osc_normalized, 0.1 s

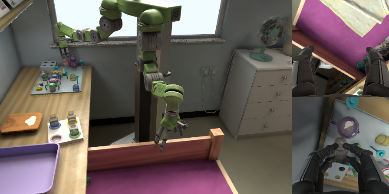R 207 -790 137, 0 0 -100, 13 99 0, 9, tips 19 -12 146, 18 13 146, -18 14 146, -18 -14 146. L 253 567 195, 0 0 -100, 99 13 0, 126, tips 18 74 147, 18 -74 147, -18 -74 147, -18 74 147. Base. Camera 889 1141 977, -54 -64 -54, -78 63 3

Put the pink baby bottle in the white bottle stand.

[0.021, 0.027, 0.074, 0.002, -0.002, 0.013, 1.00, 0.000, 0.000, 0.000, 0.000, 0.000, 0.000, 0.000, 0.000, 0.000, 0.000, 0.000, 0.000, 0.000, 0.000, 0.000, 0.000, 0.000, 0.000, -1.00, 0.000, 0.000, 0.000, 0.000, 0.000, 0.000, 0.000, 0.000, 0.000, 0.000, 0.000, 0.000, 0.000, 0.000, 0.000]
